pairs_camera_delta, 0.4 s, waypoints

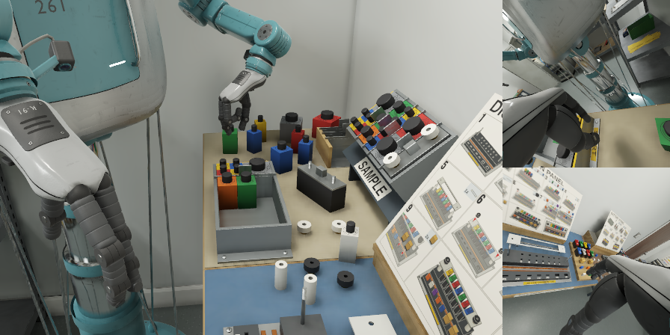R -145 75 379, 1 89 46, 77 29 -57, 96, tips 15 -12 123, 21 106 124, 4 106 125. L -38 -96 1039, 0 89 46, 74 -31 60, 13, tips 15 -27 124, 15 -67 126, 6 -43 74. Base. Camera 512, -1 -89 -46

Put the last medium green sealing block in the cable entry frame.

R: position x=+0 y=+0 z=+0 rotation rx=-0.1 ry=+0.0 rz=+0.0 | L: position x=-17 y=-43 z=+96 rotation rx=-0.1 ry=-2.1 rz=-1.7 grip=+1 thumb thumb_x=+0 thumb_y=+0 thumb_z=+0 index index_x=+0 index_y=+0 index_z=+0 middle middle_x=+0 middle_y=+0 middle_z=-1 | base forward=+0 left=+0 turn_left=+0.0
